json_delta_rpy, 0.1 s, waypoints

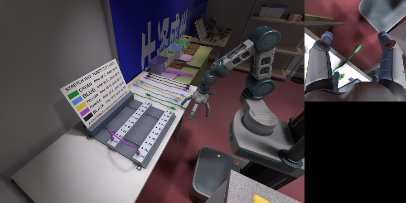R 404 -55 835, 10 -1 -99, 8 100 0, 160, tips 0 -92 158, 92 0 157, 0 91 158, -93 0 157. Base. Camera 384 711 1515, 31 -69 -66, -91 -42 1

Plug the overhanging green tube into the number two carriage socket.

{"arm": {"position": {"x": 4.5, "y": -0.1, "z": 0.0}, "rotation": {"roll": 0.5, "pitch": 2.9, "yaw": -6.3}, "grip": 0.80, "thumb": {"thumb_x": 0.0, "thumb_y": 19.2, "thumb_z": -1.0}, "index": {"index_x": -19.3, "index_y": 0.0, "index_z": -0.3}, "middle": {"middle_x": 0.0, "middle_y": -20.1, "middle_z": -0.7}, "ring": {"ring_x": 19.3, "ring_y": 0.0, "ring_z": -0.3}}}
